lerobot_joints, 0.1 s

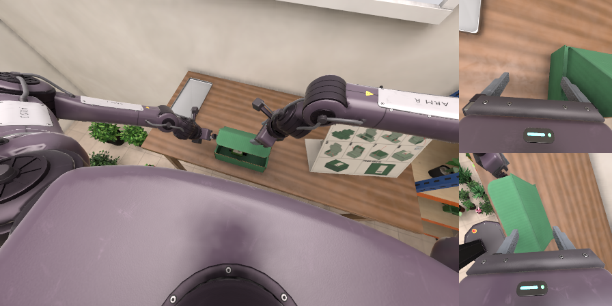R joints 94 34 -102 121 -58 -20 98, 430 -2 1076, 32 32 -89, 93 -31 22, 72. L joints 72 64 -115 110 -22 -27 119, 457 233 899, 44 -17 -88, -2 -98 18, 110. Torso joints 870. Base. Camera 111 17 1559, 40 12 -91, 28 -96 0
{"right_j1.pos": 94.0, "right_j2.pos": 34.0, "right_j3.pos": -102.4, "right_j4.pos": 121.4, "right_j5.pos": -58.2, "right_j6.pos": -19.9, "right_j7.pos": 98.0, "right_grip.pos": 65, "left_j1.pos": 71.7, "left_j2.pos": 64.4, "left_j3.pos": -115.5, "left_j4.pos": 109.9, "left_j5.pos": -21.5, "left_j6.pos": -27.1, "left_j7.pos": 118.8, "left_grip.pos": 100, "t1.pos": 870.4, "forward.pos": 0.0, "left.pos": 0.0, "turn_left.pos": 0.0}

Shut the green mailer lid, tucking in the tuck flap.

{"right_j1.pos": 93.8, "right_j2.pos": 25.4, "right_j3.pos": -100.9, "right_j4.pos": 114.8, "right_j5.pos": -59.4, "right_j6.pos": -15.1, "right_j7.pos": 92.9, "right_grip.pos": 65, "left_j1.pos": 71.4, "left_j2.pos": 63.4, "left_j3.pos": -115.7, "left_j4.pos": 109.3, "left_j5.pos": -22.3, "left_j6.pos": -28.5, "left_j7.pos": 119.2, "left_grip.pos": 100, "t1.pos": 870.0, "forward.pos": -0.2, "left.pos": 0.0, "turn_left.pos": 0.0}
